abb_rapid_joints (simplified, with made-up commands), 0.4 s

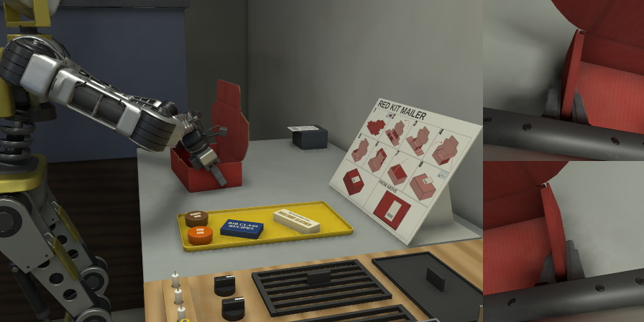R joints 60 23 -87 90 34 -71 73, 521 -58 26, 50 3 -86, 5 -100 0, 9. L joints 44 41 -66 101 26 -70 61, 518 187 28, 55 2 -83, 4 -100 0, 9. Torso joints 419. Base. Camera 178 -1295 465, 30 91 -28, 95 -32 -1
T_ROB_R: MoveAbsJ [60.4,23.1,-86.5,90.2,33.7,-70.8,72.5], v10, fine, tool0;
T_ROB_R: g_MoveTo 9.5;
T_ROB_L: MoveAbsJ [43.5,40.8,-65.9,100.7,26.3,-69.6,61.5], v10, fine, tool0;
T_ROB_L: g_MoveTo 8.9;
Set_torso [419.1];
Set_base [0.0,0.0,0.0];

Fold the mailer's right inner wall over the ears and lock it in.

T_ROB_R: MoveAbsJ [61.9,25.4,-84.6,80.1,37.7,-62.8,64.5], v200, fine, tool0;
T_ROB_R: g_MoveTo 8.3;
T_ROB_L: MoveAbsJ [49.5,27.8,-66.9,83.6,26.7,-66.5,57.0], v200, fine, tool0;
T_ROB_L: g_MoveTo 0.1;
Set_torso [418.2];
Set_base [-0.2,0.0,0.0];
